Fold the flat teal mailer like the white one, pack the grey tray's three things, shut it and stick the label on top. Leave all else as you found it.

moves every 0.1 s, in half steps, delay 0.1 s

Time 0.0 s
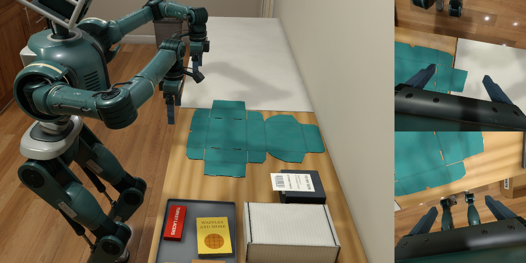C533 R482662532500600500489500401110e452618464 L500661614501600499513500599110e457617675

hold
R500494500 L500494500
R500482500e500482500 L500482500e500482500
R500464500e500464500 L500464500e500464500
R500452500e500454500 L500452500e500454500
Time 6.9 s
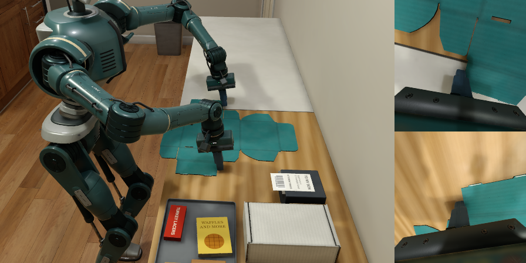C533 R519699509519598499402519509000e457625459 L527698614519598499402519508000e480619675

hold
R490508501
hold
R492504501 L492504502
R494486500 L494486502
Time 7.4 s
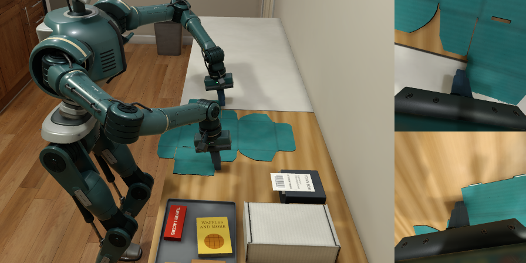C533 R518699509519598499402519509000e456625458 L526698614519598499402519508000e479619675

R498462501 L498464501499498504500
R501428502503496495500 L505432496496494506500
R493414504506490487534e487480487 L504418494490488514540e494466506
R465428509517476467500e428474440 L499418492478472528540e494470506
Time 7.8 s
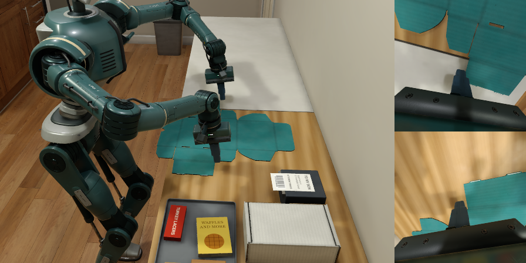C533 R517689510520598500402520507000e455622457 L526689613515599497401515505000e479616676

R436454517527462449500e380492417 L492428490465458541540
R419470522535454440500 L489438485459450547539
R414482528534452438500 L488450483459450549500
R413484529534452436500 L491458484460450551500
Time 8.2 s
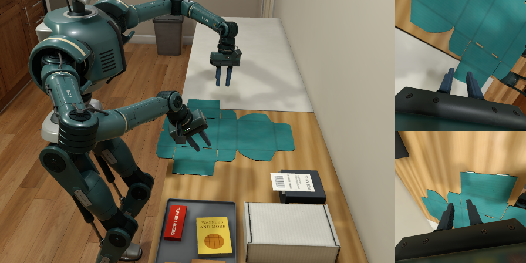C533 R504679513550582528417554489033e434621442 L524674611490596473405483475033e477613678

R410484527534452438500 L491460484457450550500
R406482527534452438500 L492458484457450550500
R404480527533452439500 L497458484459450549500
R399484527534452438500 L499460485459450549500
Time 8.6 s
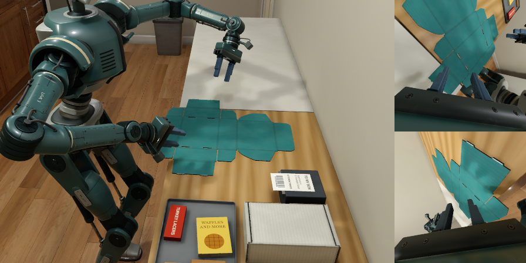C533 R484675519563543565455588484034e403621435 L523665608474575440432441456050e474616681

R398494523533454439500 L502462487459450549500
R403536519526462451500 L510464486459450549500
R416578513519474468500 L519472487461452547500
R447600507511486484500 L539496489466462538500
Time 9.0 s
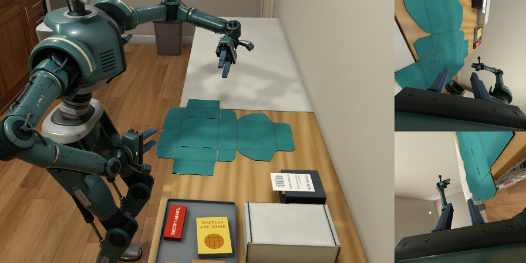C533 R463678523550505587495600497034e397622436 L524657605479544413476411461050e469621685

R476598504 L552520491477474526500
R497580503e546550512 L552532491488486514500
R503558501 L539532496
R504532501 L520520498
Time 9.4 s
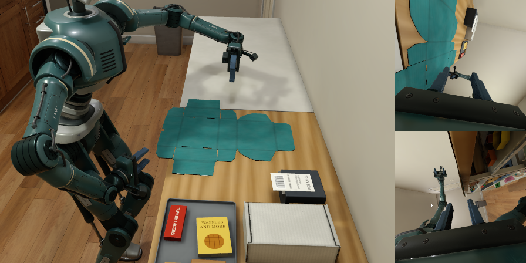C533 R458697524546499589500600500034e407635438 L534661603488527405498404473050e471627683

R502512499 Le508498493
L500500500
hold
R501500504
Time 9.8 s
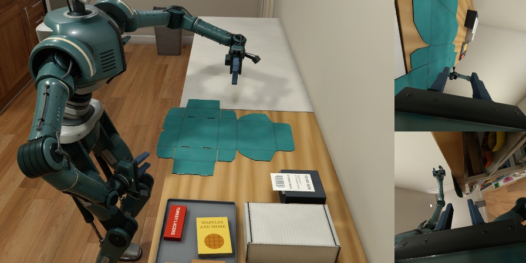C533 R458699524547500589500600500034e410637439 L536663603488528405498404472050e473628681

R507498521
R514498542498498501500
R521500552
R526502555
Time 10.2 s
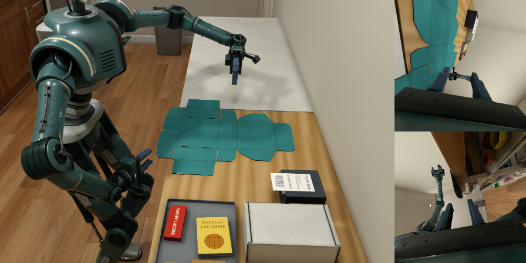C533 R460699529546501589500600499034e411639439 L536663603488528405498404472050e473628681

R528502554
R528500552
R526500546
R521500537
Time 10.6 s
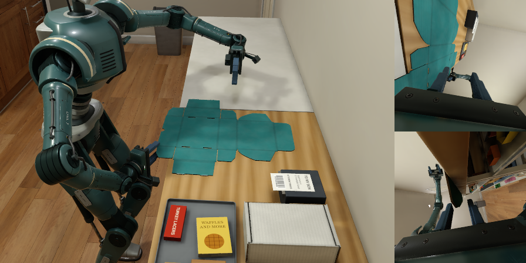C533 R466699541546501589500600499034e417645443 L536663603488528405498404472050e473628681

R511500522
R502500508
hold
R500500500500500500466
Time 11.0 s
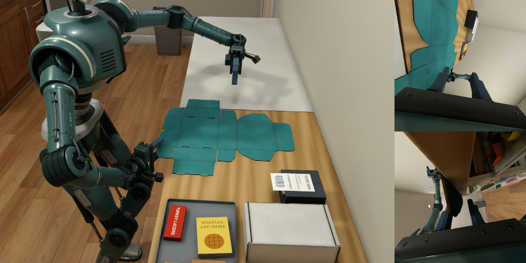C533 R468699545546501589500600499034e419648445 L536663603488528405498404472050e473628681

hold
hold
hold
hold
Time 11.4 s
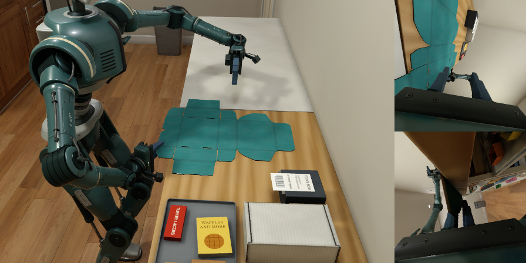C533 R468699545546500589500600500007e419649445 L536663603488528405498404472050e473628681

hold
hold
hold
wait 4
R500502500501500502500 L500504500
